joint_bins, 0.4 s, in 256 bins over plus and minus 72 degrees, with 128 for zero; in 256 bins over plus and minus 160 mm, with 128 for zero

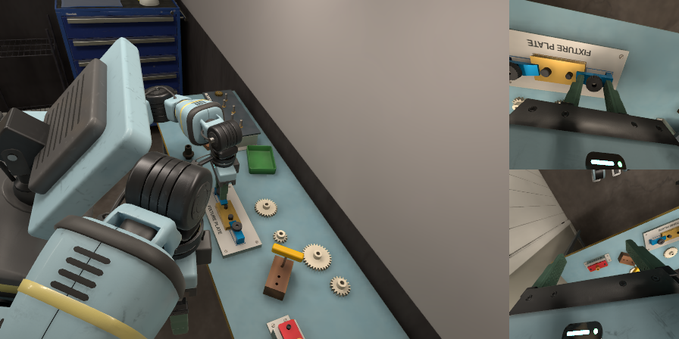R joints 4 138 69 105 -42 102 -121, 378 -210 309, 0 0 -100, 0 100 0, 110. L joints 121 45 -78 107 -88 101 -110, 502 217 57, 0 0 -100, -15 99 0, 37. Torso joints 332. Base. Camera 390 -459 777, 22 71 -67, 98 -19 11

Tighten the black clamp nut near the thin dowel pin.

128 128 128 128 128 128 128 255 129 128 127 128 128 128 212 87 128 128 128 128
